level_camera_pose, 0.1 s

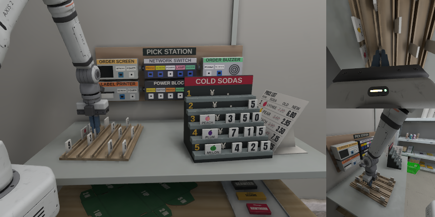R -272 289 824, 1 99 10, 100 0 -7, 4. Camera 337, 0 24 97, 100 1 0
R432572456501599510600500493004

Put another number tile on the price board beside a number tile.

R432572456501599510600500493000
